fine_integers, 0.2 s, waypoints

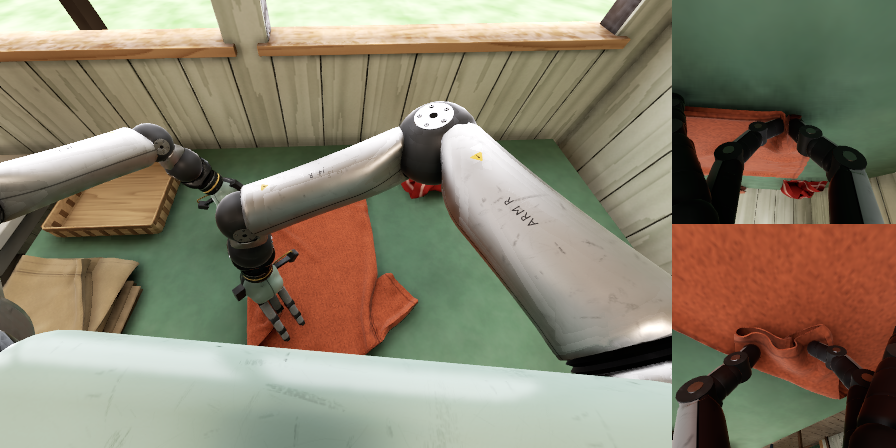R 292 191 25, -12 9 -99, -62 -79 1, 45, tips 0 -32 145, 23 101 131, 0 30 147, -23 102 129. L 546 276 19, 8 -49 -87, 99 16 0, 0, tips 0 12 145, 23 -93 137, 0 -6 147, -23 -95 136. Base. Head 5 57. Camera 124 8 651, 54 4 -84, 8 -100 0
29161,19092,2495,-29169,10129,2291,4498,0,-3225,14497,2303,10058,13102,0,3042,14696,-2303,10200,12948,54589,27650,1906,17598,20672,-4658,10,0,1180,14550,2303,-9270,13714,0,-600,14686,-2303,-9459,13604,0,0,0,791,9999

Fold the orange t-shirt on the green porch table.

29173,19102,2487,-29171,10129,2294,4117,0,-2925,14497,2303,10354,12808,0,2642,14696,-2303,10190,12966,54429,27689,1570,17618,20766,-4723,37,0,-1755,12795,2303,-8528,14219,0,3527,11650,-2303,-9047,13954,-16,-3,-4,780,9977
